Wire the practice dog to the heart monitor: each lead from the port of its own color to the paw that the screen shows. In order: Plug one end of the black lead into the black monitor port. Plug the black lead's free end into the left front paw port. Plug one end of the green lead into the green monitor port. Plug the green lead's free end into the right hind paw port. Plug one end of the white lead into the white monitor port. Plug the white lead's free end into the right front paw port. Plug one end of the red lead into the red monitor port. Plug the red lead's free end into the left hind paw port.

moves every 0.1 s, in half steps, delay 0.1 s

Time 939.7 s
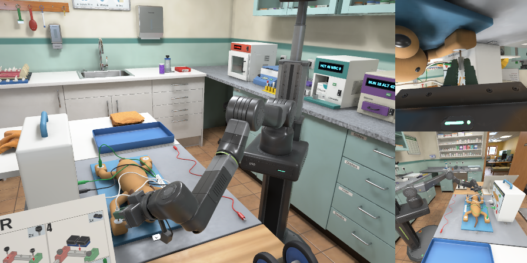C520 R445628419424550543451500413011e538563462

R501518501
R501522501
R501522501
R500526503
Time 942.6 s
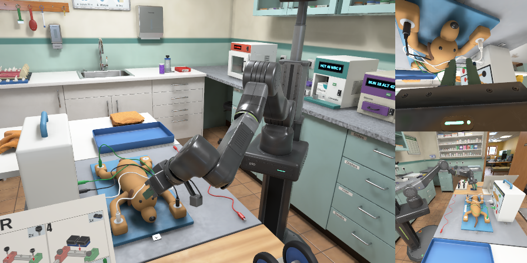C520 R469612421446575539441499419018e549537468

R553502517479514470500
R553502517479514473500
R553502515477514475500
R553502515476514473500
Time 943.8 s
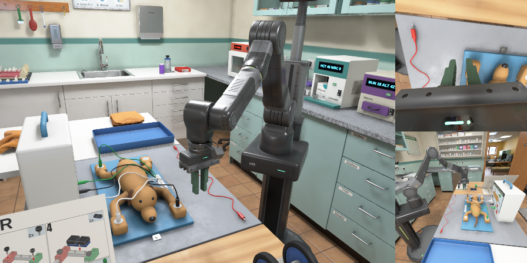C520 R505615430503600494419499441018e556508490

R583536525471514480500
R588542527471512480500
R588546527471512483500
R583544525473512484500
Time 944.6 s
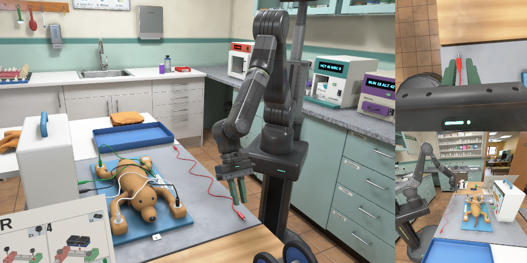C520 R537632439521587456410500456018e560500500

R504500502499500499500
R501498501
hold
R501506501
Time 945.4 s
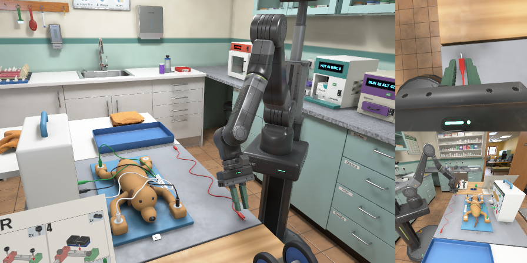C520 R538639439522587455410500456018e556504495

R501526501
R501518501
R501508501
hold
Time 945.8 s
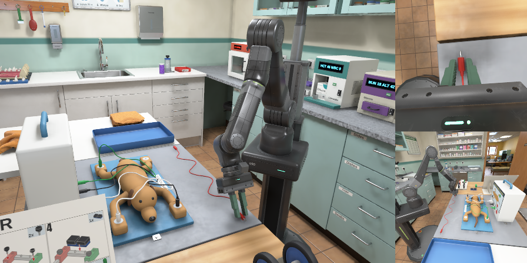C520 R538643439522587455410500456018e554507493

hold
R501498501500500500482
hold
hold
hold
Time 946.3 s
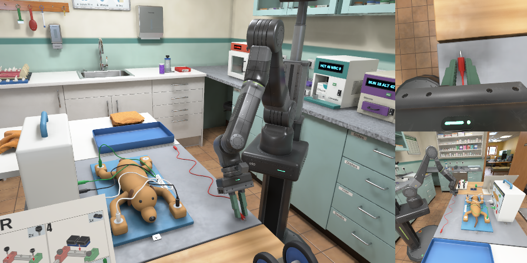C520 R538643439522587455410500456012e554507493

hold
hold
R499472501500506500500
R494444502500514500500
R468430509500522500500
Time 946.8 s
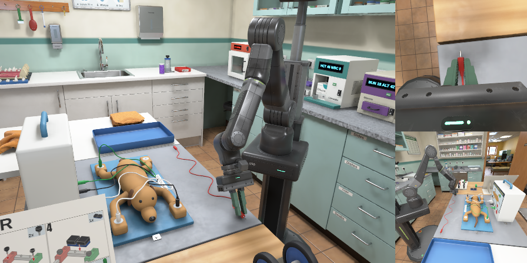C520 R537637439520587454408500461011e557503496

R438432517500530500500
R412444524500534500500
R400458529500534500500
R395466529500532500500
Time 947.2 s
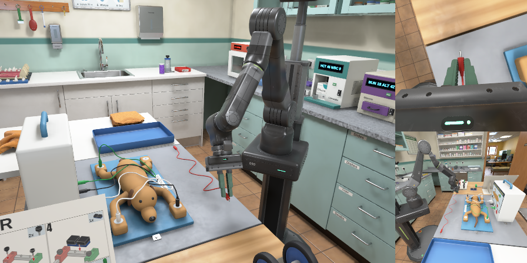C520 R520625444509587451401501484011e556497507

R393468530499532501500
R395470532500534503500
R396472533501534501500
R394474535500532500500
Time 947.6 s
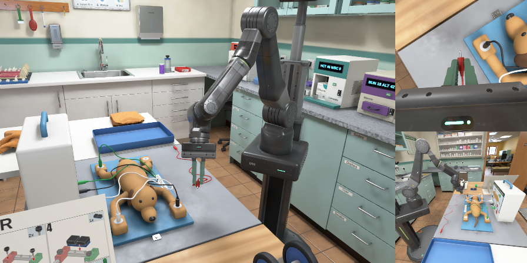C520 R496619451496587450400500509011e551497512

R393478536500532500500
R394482537501534501500
R396486539500534503500
R395490542500532503500
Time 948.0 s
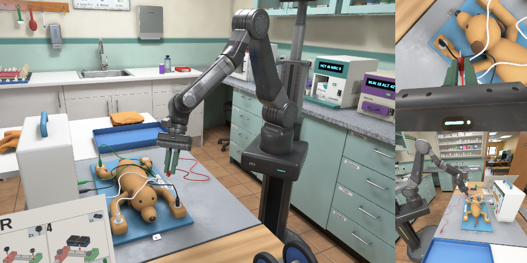C520 R476615458485587452405501530011e545498515

R395494542500532500500
R395496542500534500500
R395498545500534503500
R397498546500532503500
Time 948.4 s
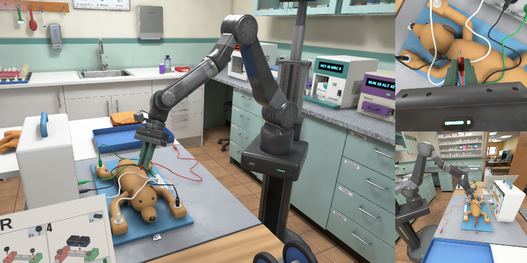C520 R449615468473587458417500555011e534505517

R398498545500532500500
R395502542500534500500
R396506539500534503500
R396516533500534503500
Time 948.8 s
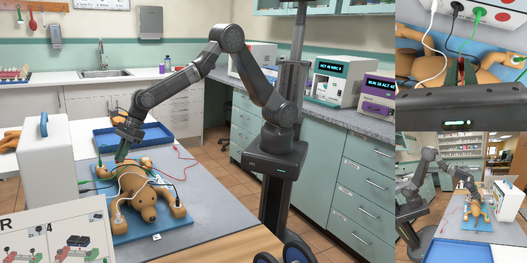C520 R428615477465587465431501572011e525511518

R399528525501532501500
R409546509501530501500
R424556495500526503500
R445548490500518503500
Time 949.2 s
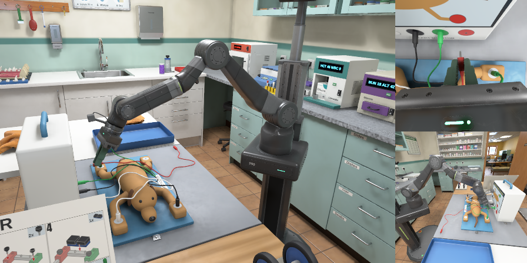C520 R405625481456587476452500587011e510529514

R467534489499512501500
R486516493
R499504499
hold
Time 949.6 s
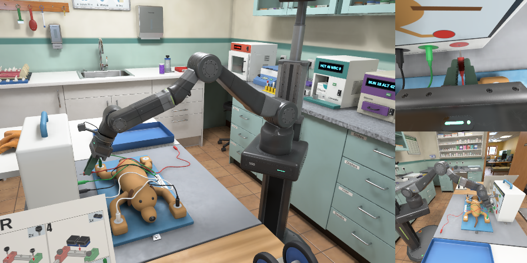C520 R400630479455586478456500590011e506536512

hold
hold
hold
R504498499
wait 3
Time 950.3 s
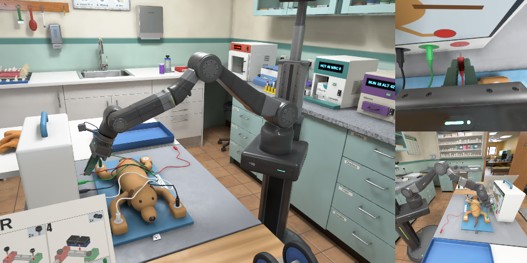C520 R400630479455586478456500590011e507536512

R497498497
R492496494
R489498494
R489498494
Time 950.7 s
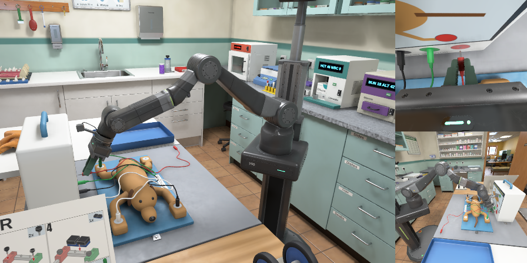C520 R398630478455586478456500590011e506538512

R488496495
R489496494
R486498491
R484498490
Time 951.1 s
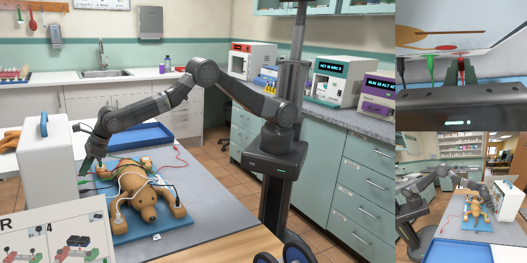C520 R396630477455587478456500590011e504540511

R484498490
R482500489
R486500491
hold
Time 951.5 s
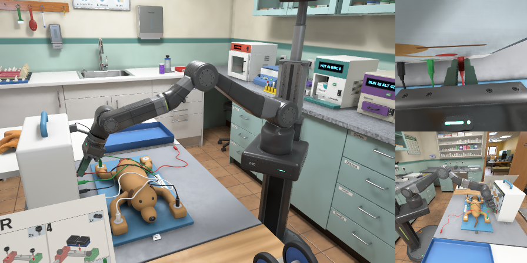C520 R395630477456587478456500590011e503543510

R492500494
R497498497
R500498497
R503498500
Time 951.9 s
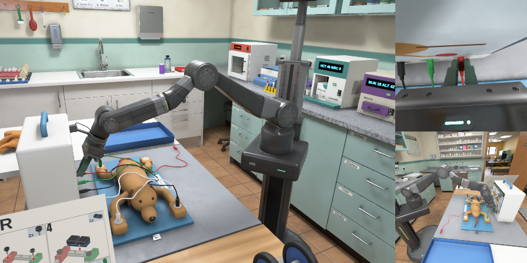C520 R395630477456587478456500590011e503543511

hold
hold
R503498500501500501510
R503498500501500501507
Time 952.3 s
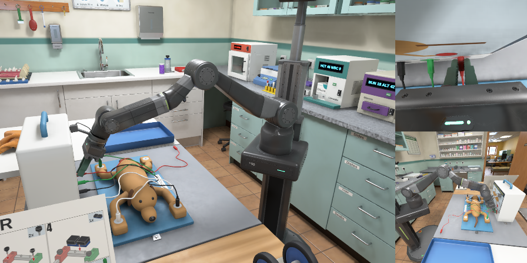C520 R395630477455587478456500590011e504542511

R503498500499500501500
hold
R504494502
R514474507
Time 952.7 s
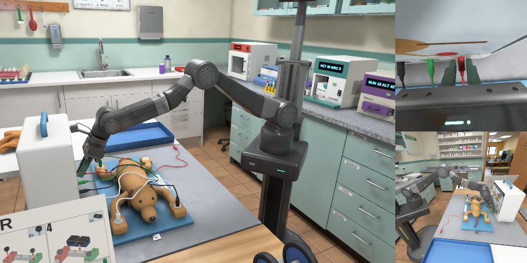C520 R395630476455586478456500590018e504542511

R527452516500502500500
R540434534500512500500
R551432551500522500500
R555444566500530500500
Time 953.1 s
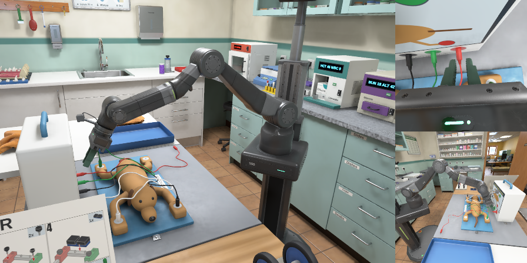C520 R402618483453586482464500593018e511527514

R559462573501536499500
R558478574501538499500
R558486574500538500500
R560494577500538500500
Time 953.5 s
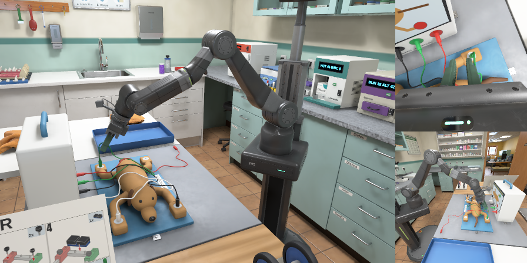C520 R413612497450586494488500599018e519516519

R562498579500538500500
R560498577500538500500
R560498577500538500500
R562498576500538500500
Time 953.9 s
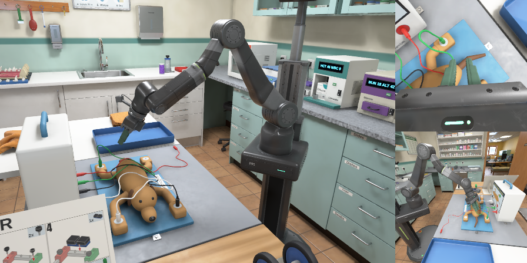C520 R426612514450586508516500599018e526507524

R562498576501538499500
R563500578501538499500
R565504579500538500500
R566510581500538500500
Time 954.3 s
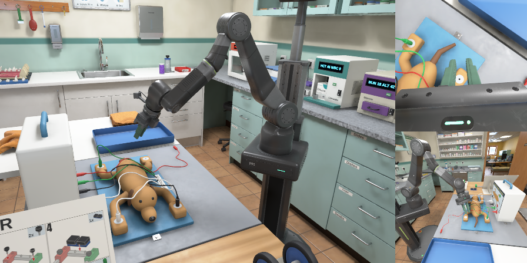C520 R441612533455587523546500589018e534500531

R567518582500538500500
R569530581500536500500
R569538581500536500500
R567542579500536500500
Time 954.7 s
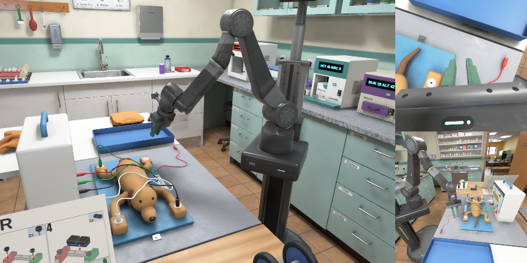C520 R456619550464587534569500572018e535498536

R565546576500534500500
R564546572500532500500
R560542567501528499500
R548534554501522499500
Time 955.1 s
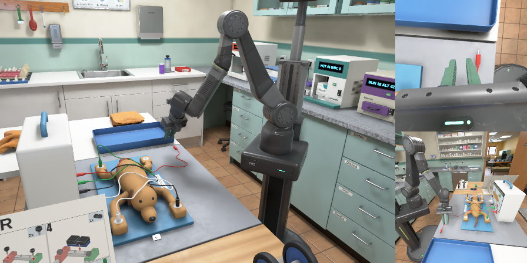C520 R470629566473587542584500554018e531500542

R532522536500516500500
R517510517
hold
hold
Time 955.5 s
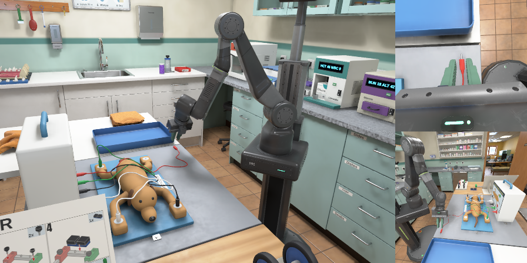C520 R474632571476587544588500548018e529501544

hold
hold
hold
R500500500
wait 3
R503514500
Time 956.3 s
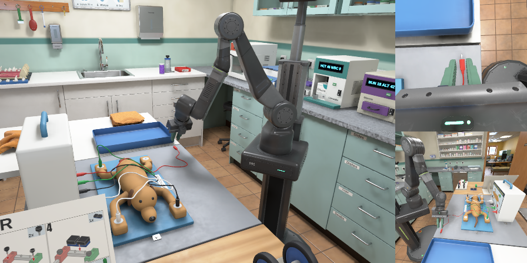C520 R474632571476587544588500548018e529501544

R503532500
R503540500
R501536499
R501530499
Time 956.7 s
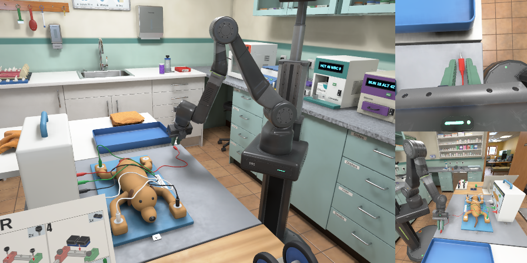C520 R474640571476587544588500548018e523506545

R503524500
R503514500
hold
hold
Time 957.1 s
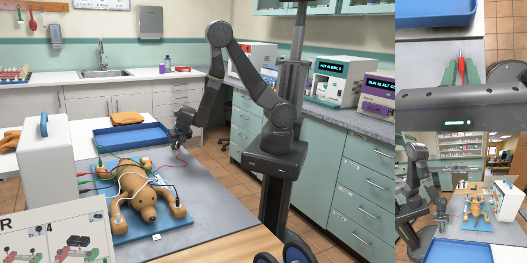C520 R474643571476587544588500548018e520508545

R503498500500502500482
hold
R501498499
hold
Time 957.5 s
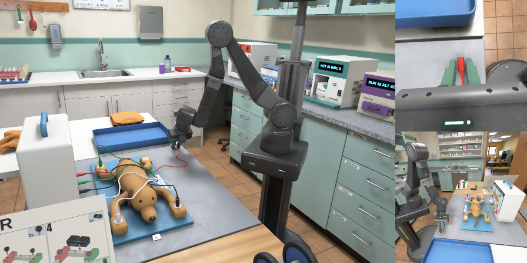C520 R474643571477587544588500547016e520508545

hold
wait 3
R503472500495502497500
R501448499488506495500
R499442490481510490500
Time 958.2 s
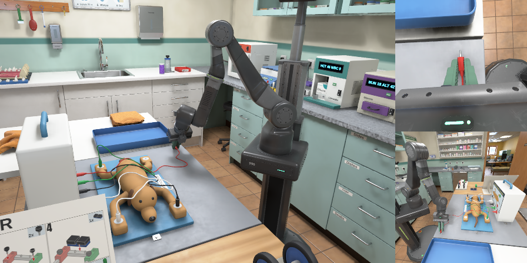C520 R474641571478588543588500547011e522506545

R497450479475512487500
R491466465471512485500
R486482459468514485500
R483490456467516487500
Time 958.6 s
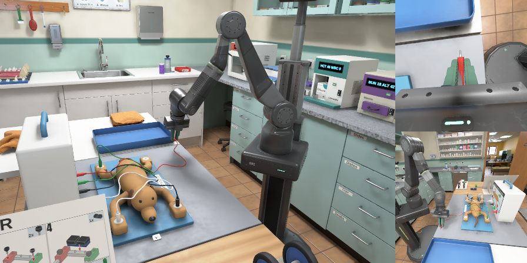C520 R472630566489596525592500538011e531500544

R482490455467516487500
R482488455465514488500
R480488453465514491500
R480488453465514491500
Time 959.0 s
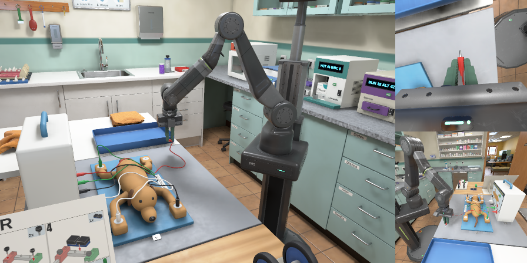C520 R467628556500600501596500528011e529501546

R480488453465514491500
R479486455465516494500
R479486458465516494500
R479486458465514494500
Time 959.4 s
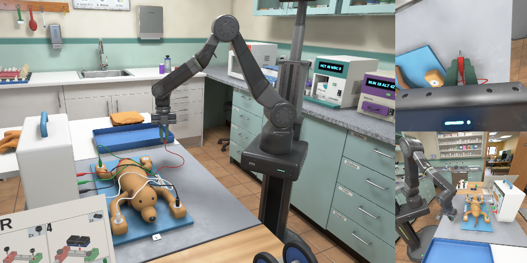C520 R462625546504597475599500516011e525504549

R477486456463514495500
R477484456463514498500
R477484456463516498500
R476482457465516499500
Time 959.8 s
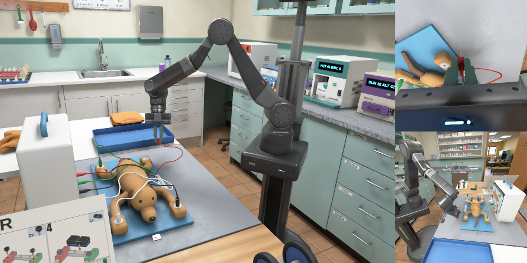C520 R457623538503588452600500507011e522506552

R476484457465514499500
R476482457465514499500
R476482457464516502500
R480494462466514504500
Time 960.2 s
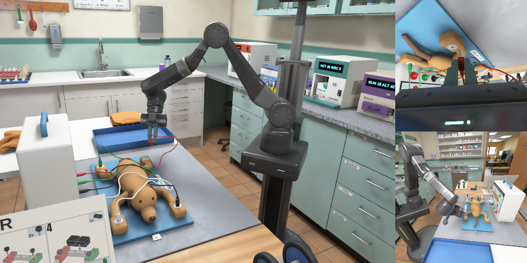C520 R450619527496570429600500494011e517511556

R481510469466514504500
R486524481473512503500
R496534493481508503500
R503526497
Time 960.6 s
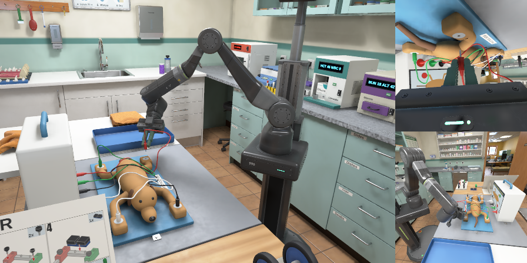C520 R446621522488554417599500486011e512516559

R503512500
R503500500500500500500
hold
hold
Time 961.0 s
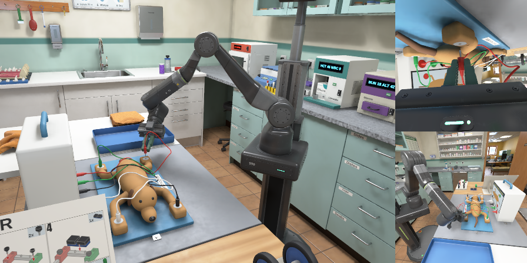C520 R447625521486550415599500484011e509519560

hold
hold
hold
hold
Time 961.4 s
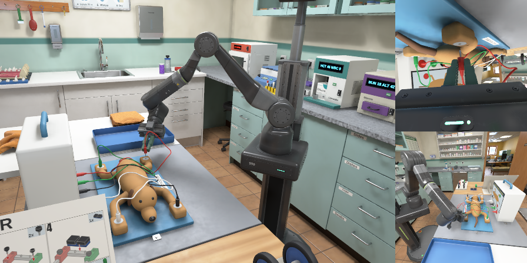C520 R447625522486550415599500484011e509519560

hold
hold
R501504499
R503512497
R501514499
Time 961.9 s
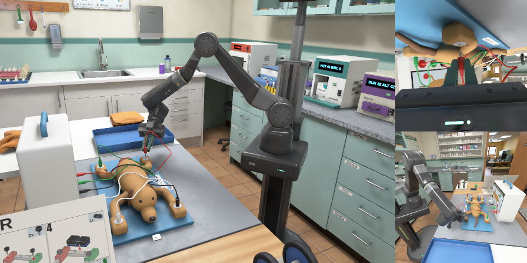C520 R447625521486550415599500484011e509519560

R501514499
R503514500
R503514500
R503516500
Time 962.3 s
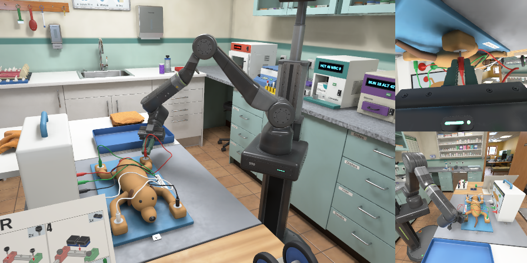C520 R447629521486550414599500484011e507522560

R501520499500500500500
R501520499
R501524499
R500524497
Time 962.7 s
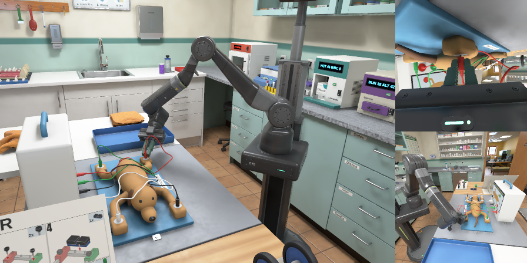C520 R447630521486548413599500484011e506523561

hold
R501510499
R501504499
R501500499
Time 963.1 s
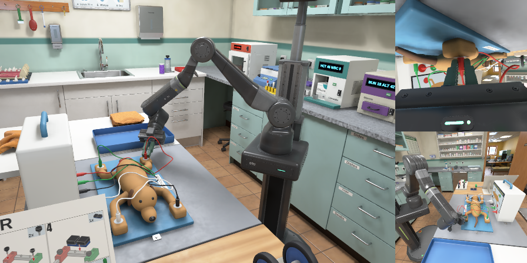C520 R447631521486548413599500484011e505524561

R501496499
hold
hold
R501494499500500500510
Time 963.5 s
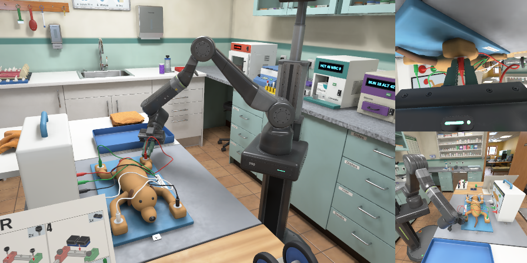C520 R447631521486550414599500484011e506523561

R503494500500500500507
hold
hold
R501496501
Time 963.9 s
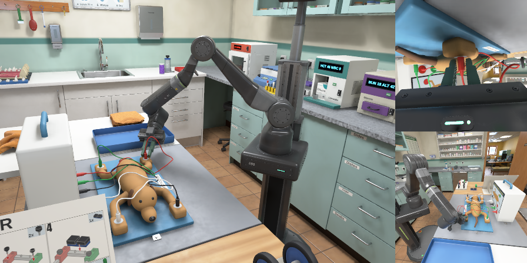C520 R447631521486550415599500484021e506523560

hold
R502494509
R506478522
R511458536503500500532
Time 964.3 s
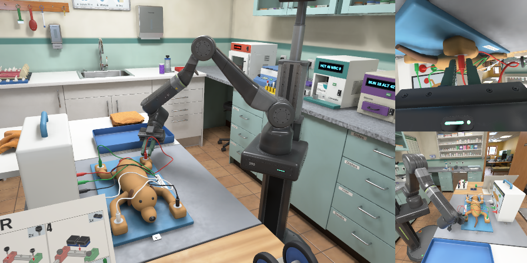C520 R447630523486550414599500484018e506522561

R518440545506500500500
R524428545510500499500
R529422541516500497500
R530422537519500497500
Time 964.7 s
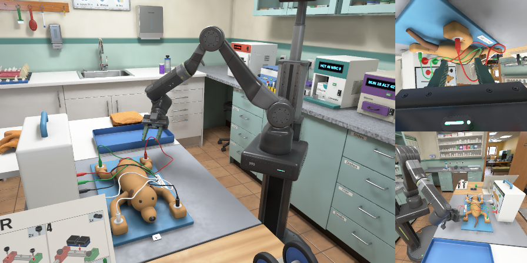C520 R451616532487555417599500484050e515513564

R529426533519500497500
R525440526516500497500
R519456518511498498500
R511474509507498499500
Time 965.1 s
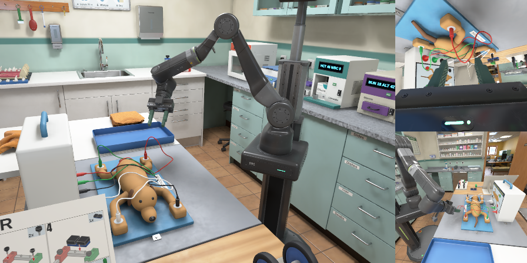C520 R456602539488565425599500484050e529501562

hold
R503498500
hold
hold
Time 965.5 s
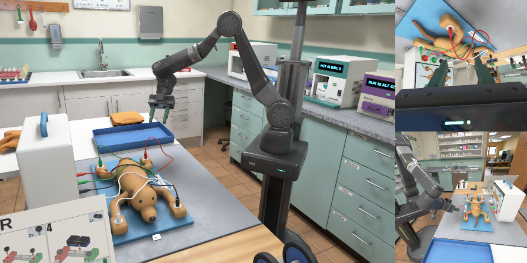C520 R457600540489567426599500484050e532499562

R501500499
hold
hold
hold
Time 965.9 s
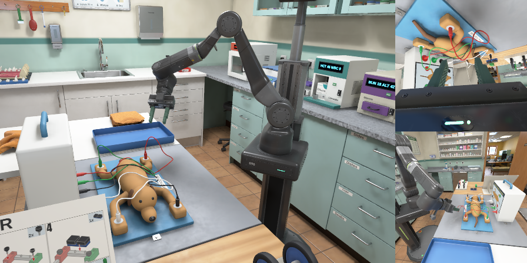C520 R457600540489567426599500484050e532499562

hold
hold
hold
